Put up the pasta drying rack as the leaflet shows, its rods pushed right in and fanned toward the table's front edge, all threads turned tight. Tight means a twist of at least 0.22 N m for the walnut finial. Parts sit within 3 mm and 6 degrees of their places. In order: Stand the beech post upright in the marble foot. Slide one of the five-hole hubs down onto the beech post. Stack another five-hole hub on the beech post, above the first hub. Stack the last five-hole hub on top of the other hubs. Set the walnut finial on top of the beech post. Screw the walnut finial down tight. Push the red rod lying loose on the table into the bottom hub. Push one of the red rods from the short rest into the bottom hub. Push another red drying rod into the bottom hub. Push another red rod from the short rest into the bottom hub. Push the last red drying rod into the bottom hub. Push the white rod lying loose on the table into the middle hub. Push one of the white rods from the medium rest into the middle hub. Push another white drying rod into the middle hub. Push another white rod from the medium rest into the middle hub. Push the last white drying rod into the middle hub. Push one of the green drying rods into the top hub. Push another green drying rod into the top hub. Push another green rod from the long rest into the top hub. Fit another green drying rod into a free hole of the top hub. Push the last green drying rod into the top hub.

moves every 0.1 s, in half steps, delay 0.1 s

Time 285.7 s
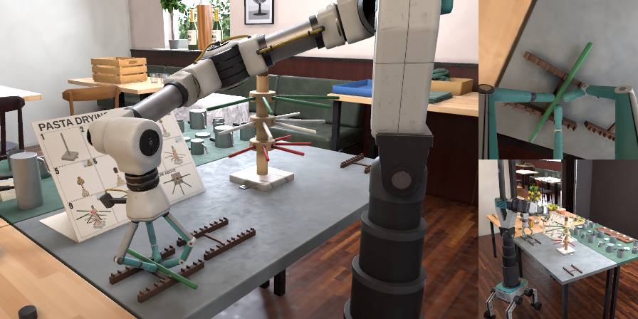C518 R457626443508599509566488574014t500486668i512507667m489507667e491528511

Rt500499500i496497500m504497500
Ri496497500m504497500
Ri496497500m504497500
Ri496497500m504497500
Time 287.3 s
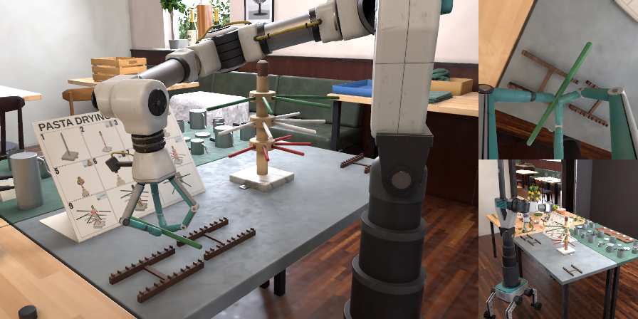C518 R460607450507599509566488574004t500486667i505504666m496504667e491517523

R553364587502512501500
R560368589503526503500e546420602
R566374593504540507500e555422600
R578380594507558512500e567430604
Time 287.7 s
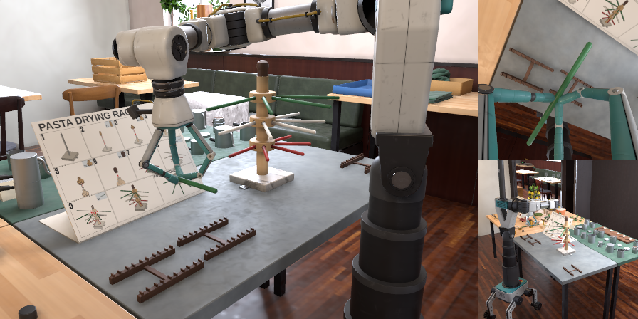C518 R468585464506599509570489570004t500486667i505504666m496504667e496505540

R586390594506578516500e578440607
R595400599507592521500
R600410605504600522500
R602422609504596522500
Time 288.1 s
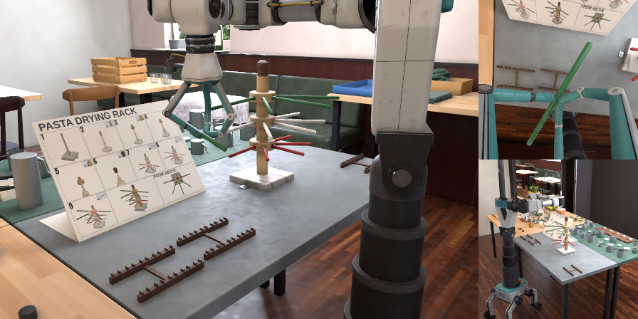C518 R481566481500600510592496538004t500486667i505504666m496504667e508493557

R603434616500590521500
R603448622499578518500
R601460628498566516500
R602470632499556512500e711502592
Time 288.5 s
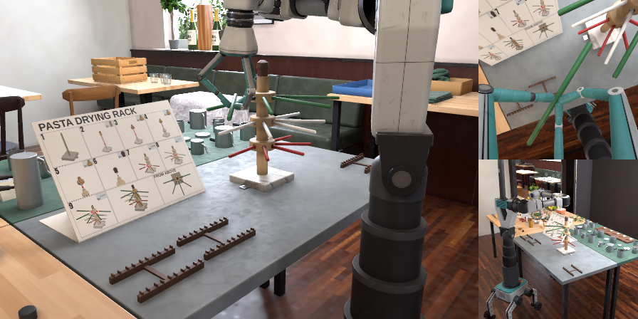C518 R499554502492599512598510483004t500486667i505504666m496504667e538488579

R600480634499546510500e735510574
R597486635500540508500e753516552
R597492635500534508500
R595494634500532508500
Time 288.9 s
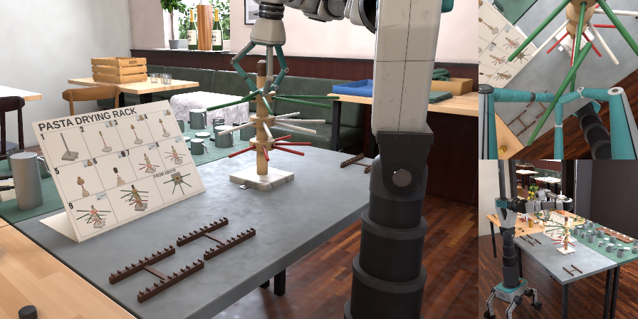C518 R512551522489599512590515460004t500486667i505504666m496504667e566488588

R595494636500532508500
R592496638498530506500
R587498643498528506500e728538418
R578504646498522506500e694536408
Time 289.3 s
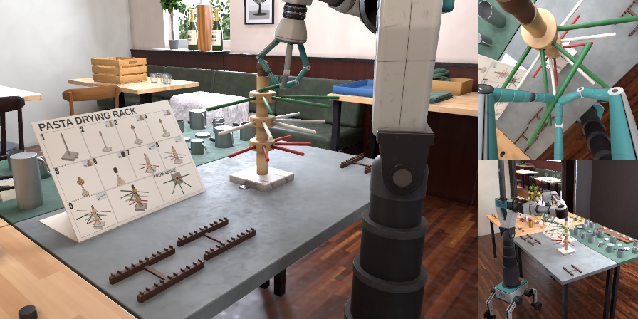C518 R528550545486598513581519444004t500486667i505504666m496504667e609494585

R568510652500518506500e656532410
R557516655501514504500e614524426
R547522658501510502500e578514443
R539526660e550506462
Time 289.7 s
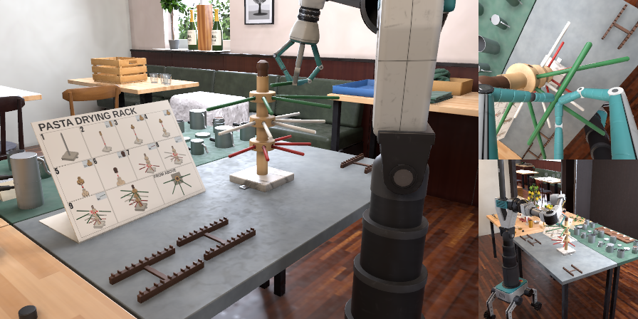C518 R539552570485598513574520435004t500486667i505504666m496504667e636499571

R531528658e526504480
R524528644e510504493
R520526624e499504502
R509524588
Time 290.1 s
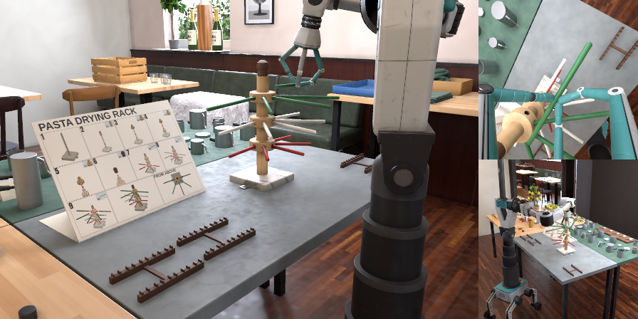C518 R545557596485598513572520434004t500486667i505504666m496504667e642500567

R495524548
R485524517
R484518498
R488510492
